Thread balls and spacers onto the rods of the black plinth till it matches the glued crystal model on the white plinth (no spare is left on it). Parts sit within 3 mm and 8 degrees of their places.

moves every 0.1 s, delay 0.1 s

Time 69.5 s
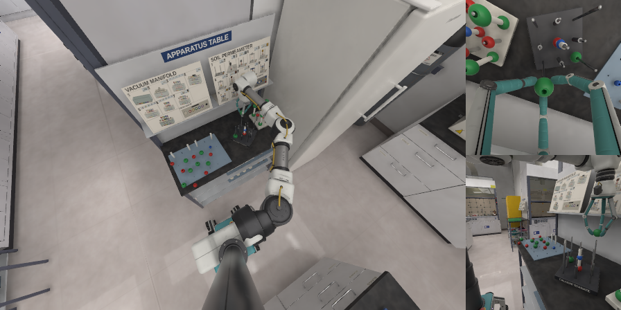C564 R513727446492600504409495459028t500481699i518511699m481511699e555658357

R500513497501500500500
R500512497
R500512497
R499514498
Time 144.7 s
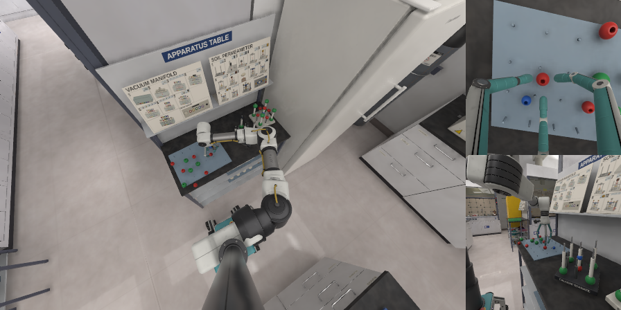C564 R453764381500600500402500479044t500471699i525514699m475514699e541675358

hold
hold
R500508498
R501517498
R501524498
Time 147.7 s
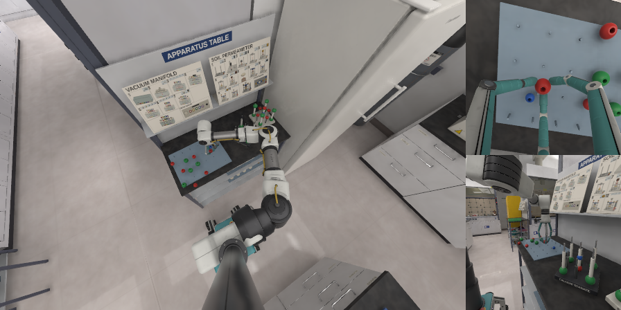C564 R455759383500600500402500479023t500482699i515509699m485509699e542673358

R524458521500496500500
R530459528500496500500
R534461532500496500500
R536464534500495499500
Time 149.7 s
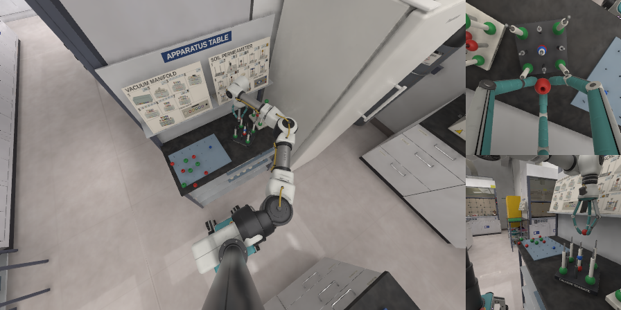C564 R507729434500600500411500454023t500481699i515508699m485508699e558657357

hold
hold
R499498498
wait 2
R499507497500500501500
R499518496
R499527495501500501500
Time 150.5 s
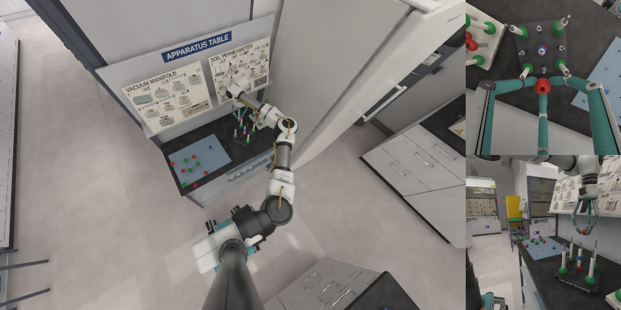C564 R507729434500600500411500454023t500481699i515508699m485508699e559657357

R499530496
R500526496501500501500
R499522497
R499518498
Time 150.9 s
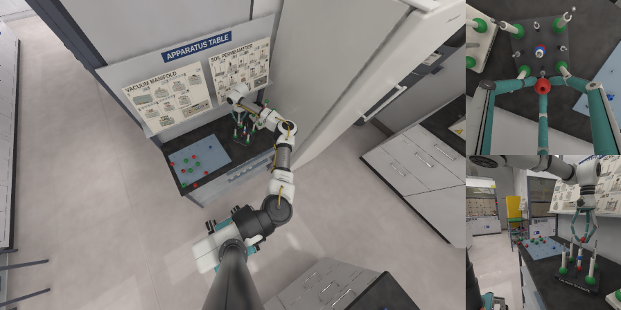C564 R507740433499600501411499455023t500481699i515508699m485508699e560663356

R499516498
R500514498
R500513498
R500514499i487490495
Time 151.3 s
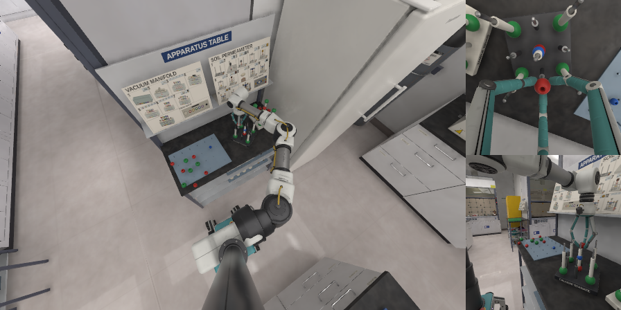C564 R507746433498600500411499454023t500481699i515508699m485508699e560665356

R499518498e495506500
R499518498
R500515498
R500509498
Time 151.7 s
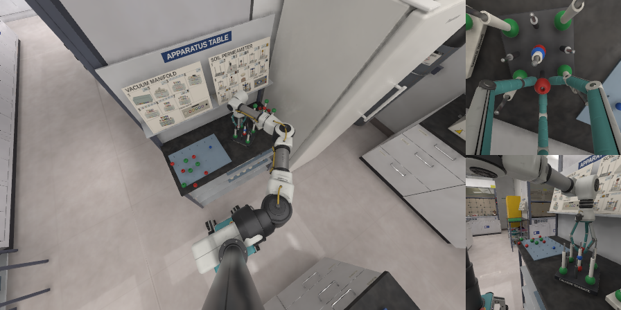C564 R506753433499600501411499454023t500481699i515508699m485508699e559667356

hold
hold
hold
R499498498t500506499i493495498m506495498
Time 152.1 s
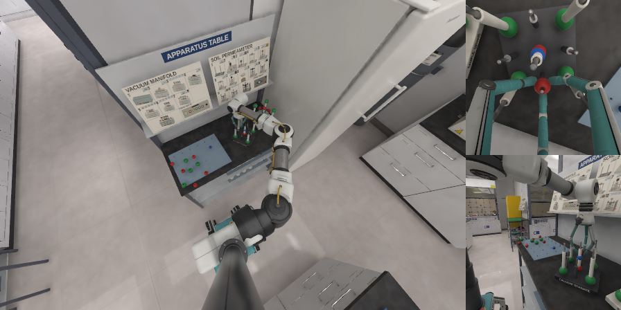C564 R507755433498600501411499454023t500481699i515508699m485508699e558668356

R499497498t500501500i500500501m500500501
Rt500499500i501500500m499501500
R500495498t500499500i501501500m499501500
R500487498t500498499i502501499m499501499
R500476498t500498499i502501499m498501499
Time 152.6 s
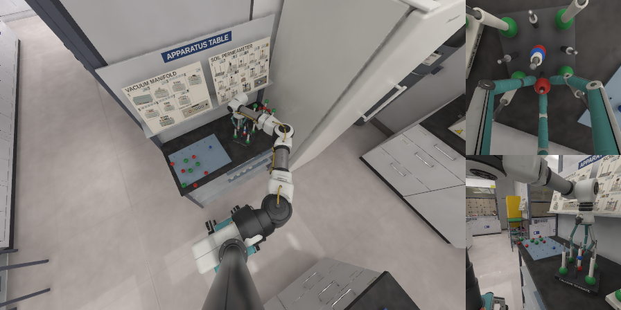C564 R507754433499600501411499454027t500479699i517509699m483509699e559668356

R499461499t500492500i508505500m493504500
R500450498t500493501
R499444496t500496501m495504501
R498444490500498500500e507478499
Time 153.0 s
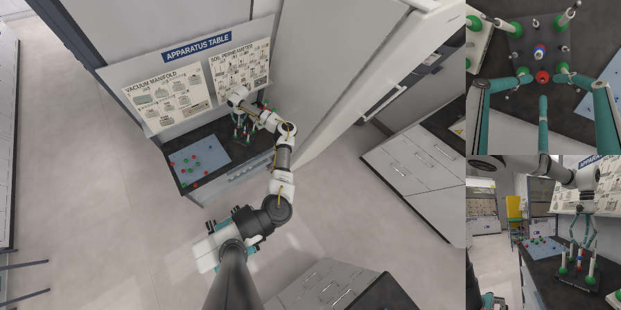C564 R507738433498600501411499454043t500471700i524514699m476513699e561662356

R494455473500495500500m499501500e516481497
R489468456500493500500e525487493
R478481446499491499500e519494494
R466487447499491499500e506498498
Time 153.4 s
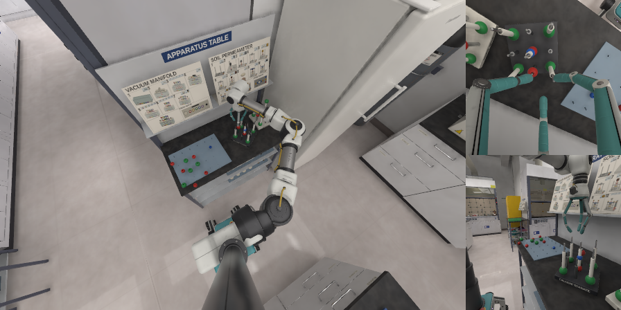C564 R504726423498600502414499449044t500472700i525514699m475514699e567656354

R454492454499492499500e490499504
R446495460499493500500e480500507
R442496466499495500500e472498509
R440497470499495500500
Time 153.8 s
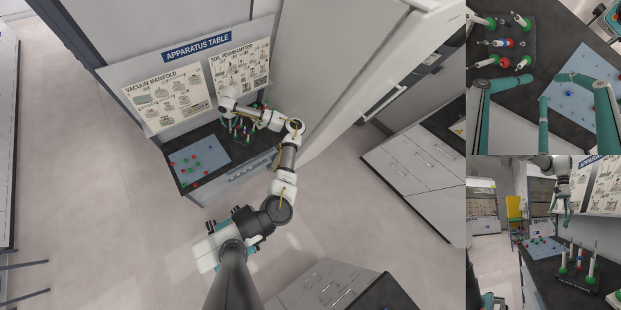C564 R485724406499600501420500440044t500472700i525514699m475514699e563655355

R439499474499496500500
R438501476499496500500
R439506477500497500500
R440511477500497500500
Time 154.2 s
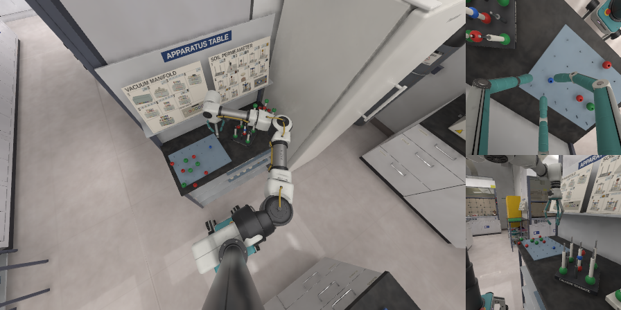C564 R466723398500600500422500437044t500472700i525514699m475514699e552655358

R442518476500497500500e454508503
R445523477
R451527478500498500500
R457530479
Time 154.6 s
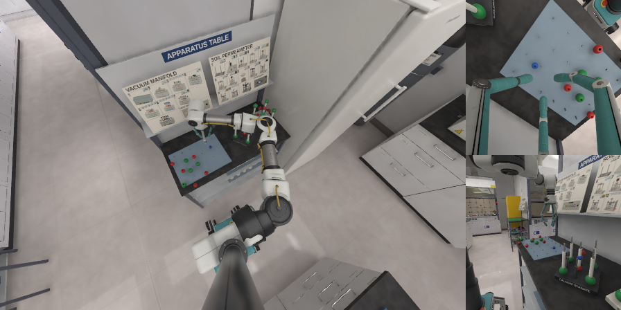C564 R445732389500600499425500434044t500472700i525514699m475514699e531659360

R462532481501499501500
R465535481501499501500
R468537482
R470540482e472519493
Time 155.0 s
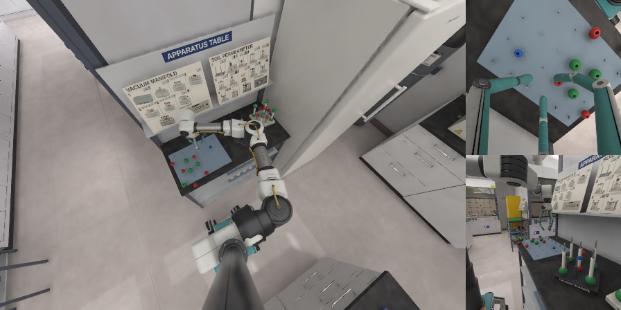C564 R432745383500600500425500433044t500472700i525514699m475514699e520666358

R472541483
R475541483
R480535486
R486527489500499500500
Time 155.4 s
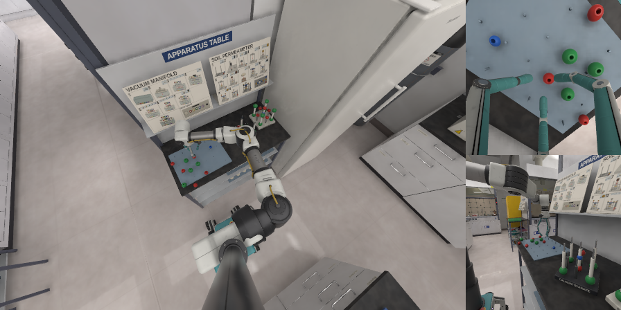C564 R423760378500600500426500433044t500472700i525514699m475514699e511673355

R492515493
hold
hold
hold
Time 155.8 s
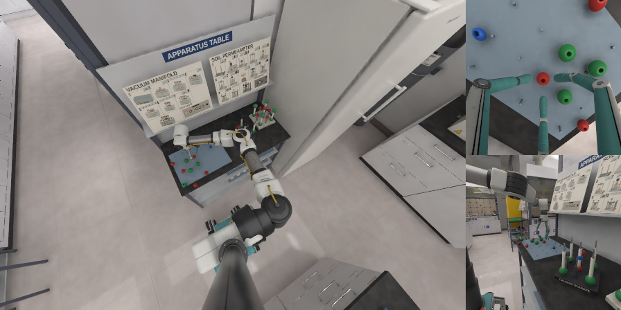C564 R421764377500600500426500433044t500472700i525514699m475514699e509676353

hold
R500508499
R500517499
R500524498
R500523499
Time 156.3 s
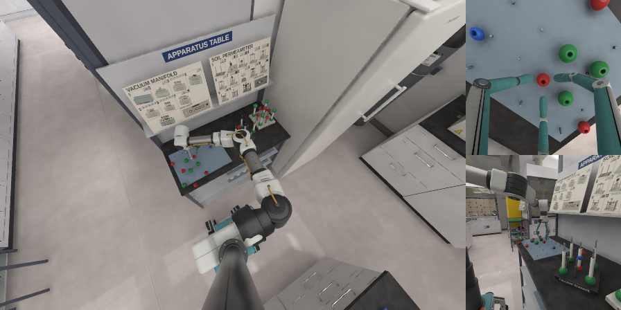C564 R421767377500600499426500433044t500472700i525514699m475514699e509677353

R500515499
R500507499
hold
hold
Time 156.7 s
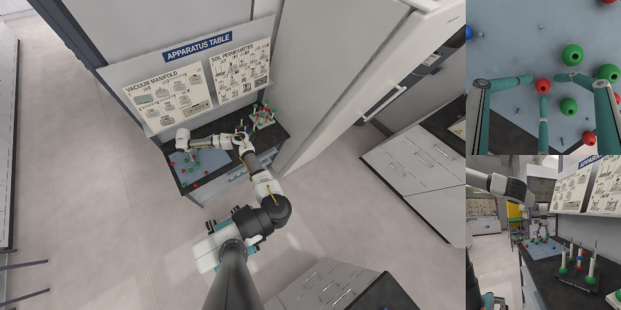C564 R421773376500600499426500433044t500472700i525514699m475514699e508681352

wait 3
R500499499
hold
hold
Rt500505500i496498500m504498500
hold
Rt500505500i496498500m504498500
Rt500505500i496498500m504497500
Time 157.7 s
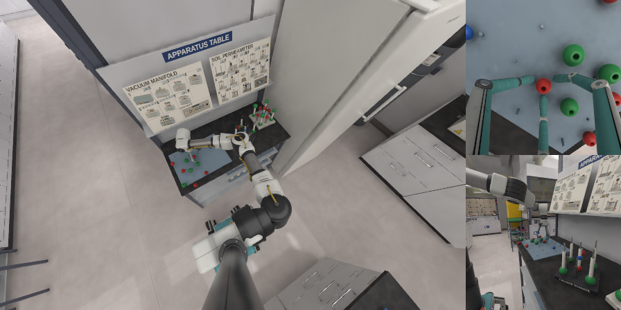C564 R421773377500600500426500433037t500476700i522513699m478513699e508681352

Rt500505500i496498500m504497500
Rt500505500i496498500m504498500
Rt500505500i496498500m504498500
Rt500501500i496498500m504498500
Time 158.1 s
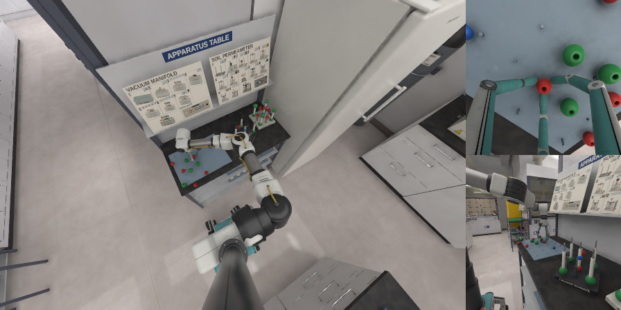C564 R421773377500600500426500433026t500481700i517510699m483510699e508681352

Rt500504499i496498499m504498499
Rt500508497i491494496m509495496
Rt500513495i485491494m515491494
Rt500513495i485491494m515491494
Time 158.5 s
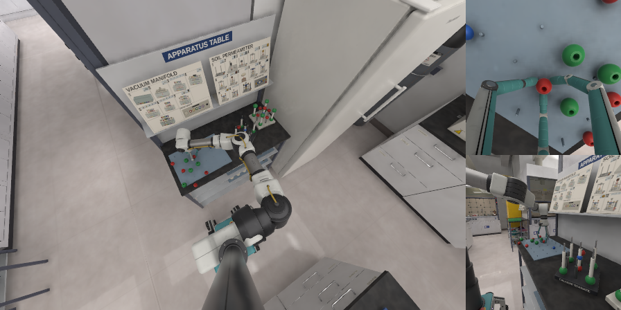C564 R421773377500600500426500433024t500483699i516510699m484509699e508681352

R500493499t500512496
R500484499
R501473499e505486505
R504466500i485490494e508481507
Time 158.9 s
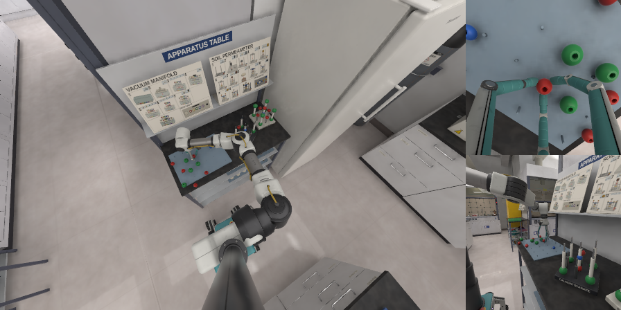C564 R422769377500600500426500433023t500484699i516510699m484509699e509679353

R508462504e511478508
R514460508500499500500
R524461514500498500500
R535463519500497500500
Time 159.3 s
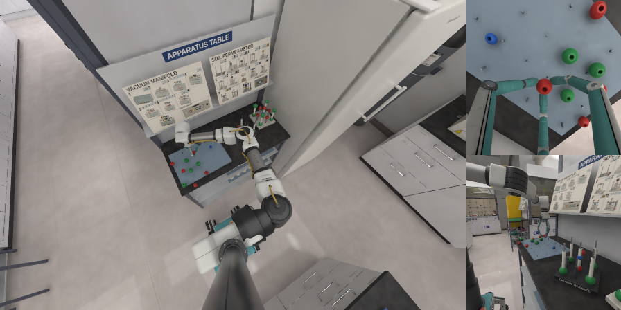C564 R425757379500600500426500432023t500484699i516510699m484509699e513672355

R544466525500497500500
R549469528500497499500
R551470529500496499500
R551471529500496499500e541483503
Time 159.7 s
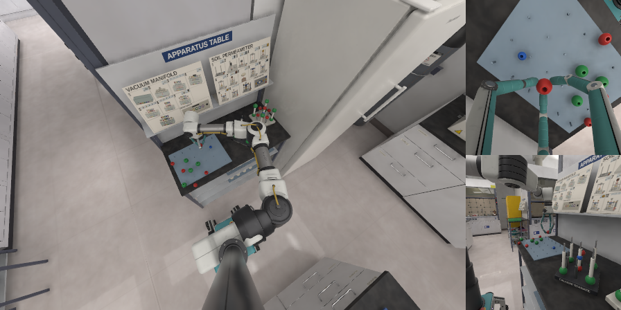C564 R440745389500600500429500430023t500484699i516510699m484509699e526666359

R551472529500496500500t500511497m515493495e539484502
R552474530500496500500e536485501
R553477530499496499500
R554478531500497499500
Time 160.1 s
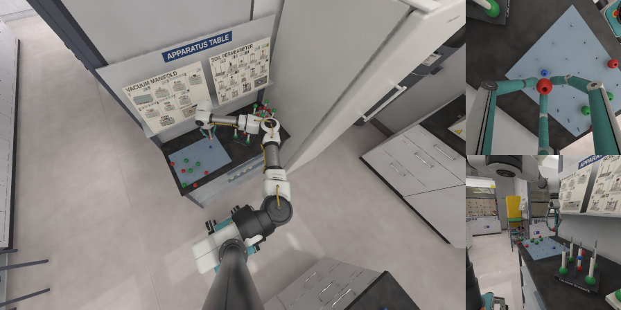C564 R459736400500600500433500426023t500484699i516510699m485509699e541661360

R554480531500497499500
R555483531500496499500
R555485531500496500500e526493496
R555488531500496500500e525492495
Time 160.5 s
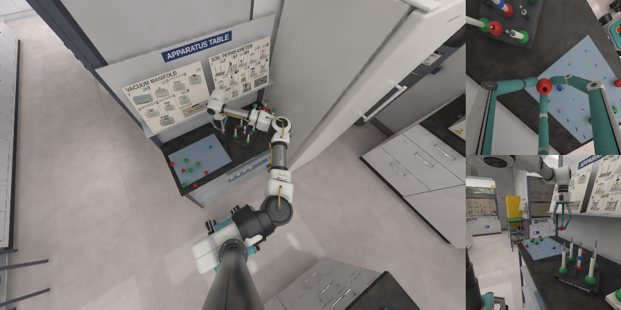C564 R478730412500600500436500423023t500484699i516509699m485509699e552658358

R556491531500496500500
R556494532501496499500
R556496532501496499500
R556498532501496499500
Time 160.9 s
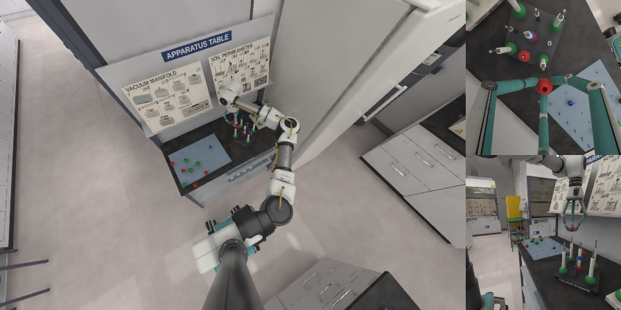C564 R498727424500600500440500420023t500484699i516509699m485509699e561655356

R555498531500496500500
R553498530501496500500e503498500
R546500526501497499500
R535502520501498499500
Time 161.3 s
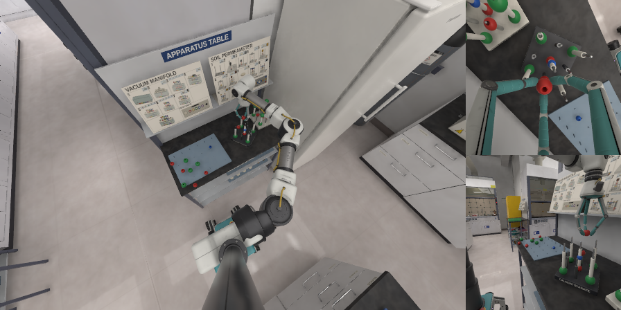C564 R517727435500600499444499417023t500484699i516509699m485509699e564656355

R522503511
R510501504
R503499500
hold
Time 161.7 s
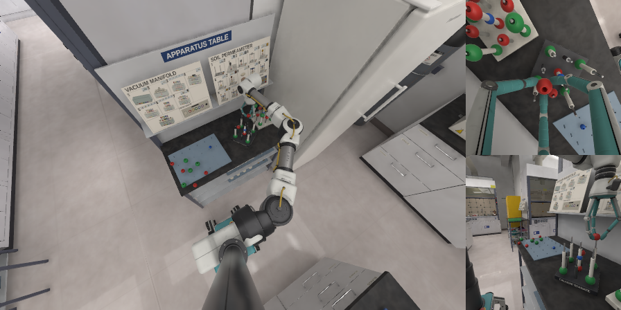C564 R525728440500600500445500416023t500484699i516509699m485509699e564656355

hold
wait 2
R499498497t500510497i484491494m514491495
R498498497
hold
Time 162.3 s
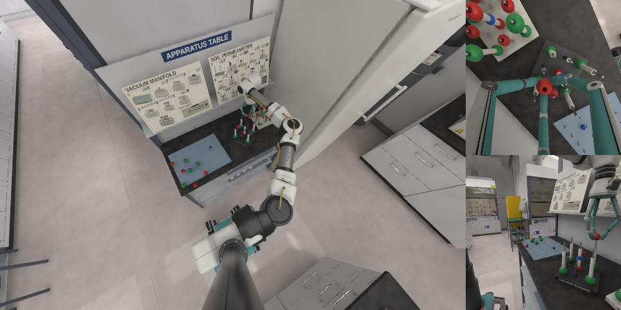C564 R525728440500600500445500416023t500483699i516510699m485509699e564656355

R499498498500499500500
hold
hold
hold
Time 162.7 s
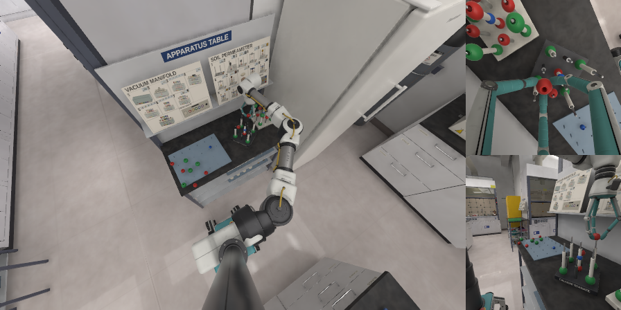C564 R525728440500600500446500416023t500483699i516510699m484509699e564656355

R500508498500500501500
R500518498499500502500
R501527498498500502500
R500530499498500502500i484490493m515493494
R500527499
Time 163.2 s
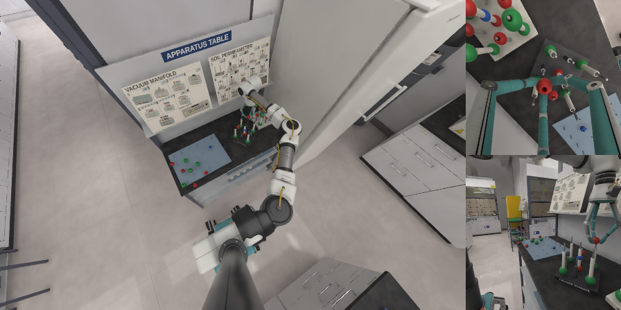C564 R525734440499600498446498416023t500483699i516510699m484509699e563658355

R500522498
R500517498
R500516497
R500514498
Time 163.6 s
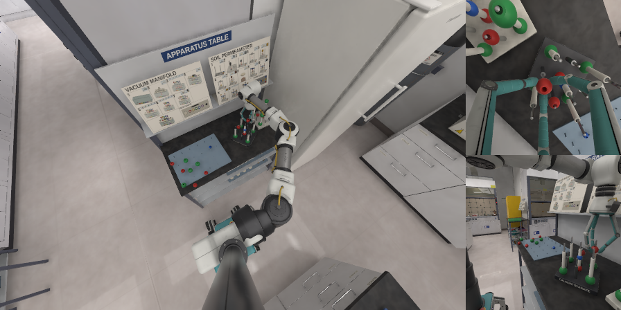C564 R525743440498600497446496416022t500483699i516509699m485509699e561663355

R500513498e492504503
R500515498
R499517498
R499518497
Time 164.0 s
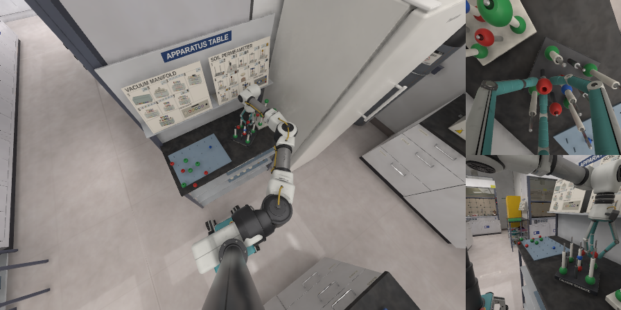C564 R525749440498600497446496416022t500483699i516509699m485509698e561664355

R499515498
R500509498
hold
hold
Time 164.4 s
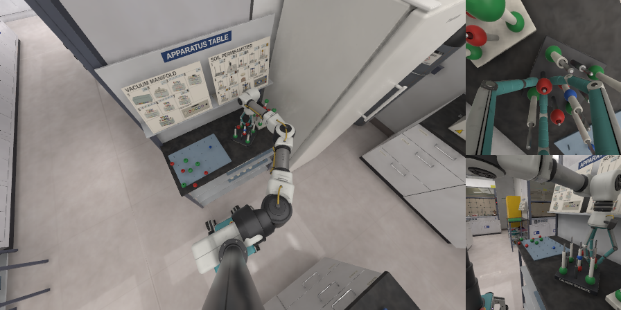C564 R525755440498600497446496416022t500483699i516509699m485509698e559667355

hold
hold
R499498498t500508498i488493496m511494497
R499497498t500503499i496498499m504498499
Rt500499500i501500500m499500500
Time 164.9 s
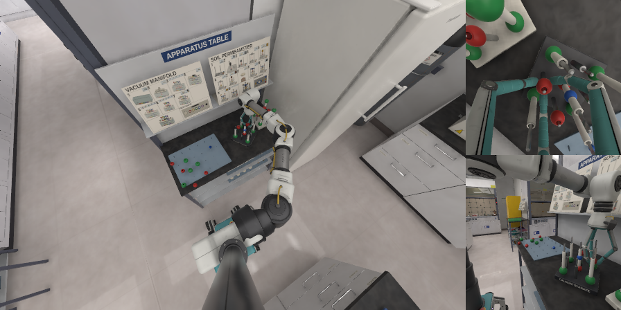C564 R525755440498600497446497416023t500483699i516510699m484509699e559667356

R499495498t500499500i501500500m499501500
R500486498t500498500i501501500m499501500
R500475498t500498500i502501500m498501500
R500460497t500493500i505503500m495503500
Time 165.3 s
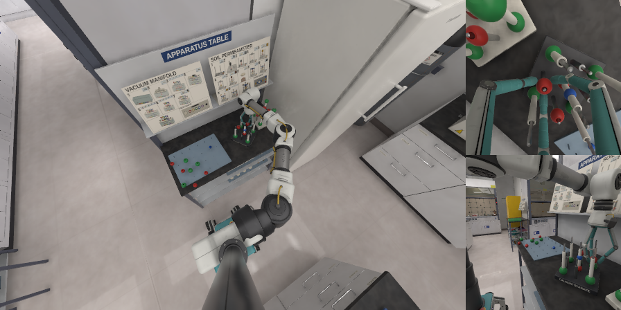C564 R525752440498600497446497416027t500481699i518511699m483510699e560667355

R499449497t500491500i507504500m493504500
R497442495i505503500
R494443490499499500500e502476501
R482454477500496500500
